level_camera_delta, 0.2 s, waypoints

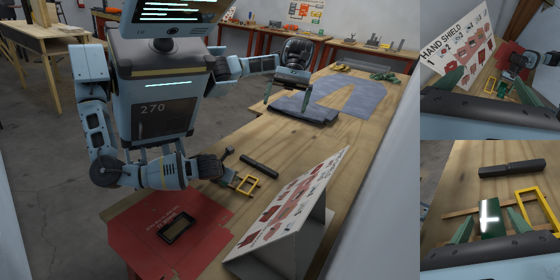R 111 623 767, 40 64 65, 85 1 -52, 74. L 263 308 751, -27 68 -69, -94 -3 33, 110. Base. Camera 1468, 4 52 85, 100 -7 0

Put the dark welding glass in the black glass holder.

R500500500501500500473 L500500500 B500500500
